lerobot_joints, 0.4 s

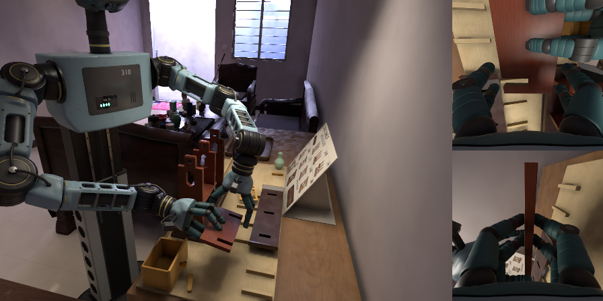R joints 48 32 -93 94 -42 -46 -82, 567 -14 151, 90 39 -21, -14 -22 -97, 3, tips 19 -8 130, 19 11 131, -19 10 131, -19 -9 131. L joints 71 18 -82 60 -92 77 -116, 550 55 147, -9 -25 -96, -91 -38 19, 96, tips 18 57 131, 19 -56 132, -19 -55 131, -19 55 132. Torso joints 840. Base. Camera 945 -483 628, -56 73 -39, 78 62 3
{"right_j1.pos": 47.7, "right_j2.pos": 31.6, "right_j3.pos": -92.6, "right_j4.pos": 94.1, "right_j5.pos": -41.9, "right_j6.pos": -46.2, "right_j7.pos": -82.2, "right_grip.pos": 3, "right_thumb_x.pos": 18.6, "right_thumb_y.pos": -8.1, "right_thumb_z.pos": 130.1, "right_index_x.pos": 18.6, "right_index_y.pos": 10.9, "right_index_z.pos": 130.6, "right_middle_x.pos": -18.6, "right_middle_y.pos": 10.1, "right_middle_z.pos": 130.8, "right_ring_x.pos": -18.6, "right_ring_y.pos": -9.1, "right_ring_z.pos": 130.8, "left_j1.pos": 71.3, "left_j2.pos": 17.7, "left_j3.pos": -82.0, "left_j4.pos": 60.3, "left_j5.pos": -92.0, "left_j6.pos": 77.3, "left_j7.pos": -116.3, "left_grip.pos": 86, "left_thumb_x.pos": 18.5, "left_thumb_y.pos": 56.5, "left_thumb_z.pos": 131.4, "left_index_x.pos": 18.6, "left_index_y.pos": -55.6, "left_index_z.pos": 131.7, "left_middle_x.pos": -18.6, "left_middle_y.pos": -55.1, "left_middle_z.pos": 131.3, "left_ring_x.pos": -18.6, "left_ring_y.pos": 55.4, "left_ring_z.pos": 131.5, "t1.pos": 840.2, "forward.pos": 0.0, "left.pos": 0.0, "turn_left.pos": 0.0}

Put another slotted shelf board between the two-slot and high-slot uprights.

{"right_j1.pos": 47.7, "right_j2.pos": 31.6, "right_j3.pos": -92.6, "right_j4.pos": 94.2, "right_j5.pos": -41.9, "right_j6.pos": -46.2, "right_j7.pos": -82.2, "right_grip.pos": 0, "right_thumb_x.pos": 18.6, "right_thumb_y.pos": 17.9, "right_thumb_z.pos": 114.1, "right_index_x.pos": 18.6, "right_index_y.pos": -28.0, "right_index_z.pos": 100.7, "right_middle_x.pos": -18.6, "right_middle_y.pos": -28.8, "right_middle_z.pos": 99.9, "right_ring_x.pos": -18.6, "right_ring_y.pos": 30.4, "right_ring_z.pos": 99.9, "left_j1.pos": 72.1, "left_j2.pos": 18.9, "left_j3.pos": -81.6, "left_j4.pos": 61.9, "left_j5.pos": -91.6, "left_j6.pos": 78.4, "left_j7.pos": -115.8, "left_grip.pos": 100, "left_thumb_x.pos": 18.5, "left_thumb_y.pos": 66.3, "left_thumb_z.pos": 131.4, "left_index_x.pos": 18.6, "left_index_y.pos": -66.5, "left_index_z.pos": 131.7, "left_middle_x.pos": -18.6, "left_middle_y.pos": -65.7, "left_middle_z.pos": 131.3, "left_ring_x.pos": -18.6, "left_ring_y.pos": 66.3, "left_ring_z.pos": 131.5, "t1.pos": 840.3, "forward.pos": 0.0, "left.pos": -0.1, "turn_left.pos": 0.0}
